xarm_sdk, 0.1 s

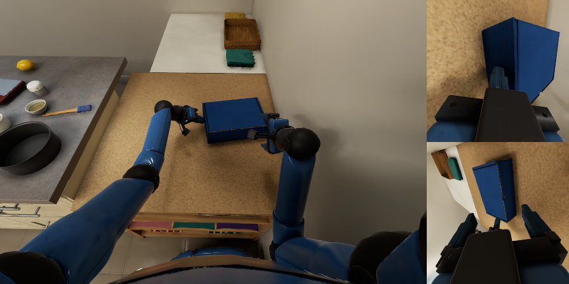R 505 -204 243, 73 7 -68, -68 -6 -73, 94. L 730 24 61, 34 -64 -69, -18 -76 62, 0. Base. Head -3 54. Camera 103 -3 752, 58 -3 -81, -5 -100 0
right.set_servo_cartesian([505.5, -204.0, 243.0, -132.9, 0.1, -84.9])
right.set_gripper_position(849)
left.set_servo_cartesian([730.2, 23.7, 61.4, 137.9, -22.1, 5.1])
left.set_gripper_position(0)
base.move(0.0, 0.0, 0.0)
head.move(-2.8, 54.4)

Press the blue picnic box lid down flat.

left.set_servo_cartesian([729.2, 17.8, 61.0, 138.0, -22.0, 5.0])
base.move(0.0, 0.1, 0.0)
